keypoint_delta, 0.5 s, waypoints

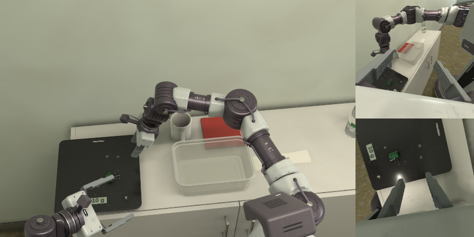R -163 1366 989, -40 92 -1, -7 -2 100, 51. L -164 1104 639, 72 32 62, 48 41 -77, 104. Camera 1485, -1 77 64, 100 1 0

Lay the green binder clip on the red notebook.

R434529441502496488490499487 L500500500500500499500499499
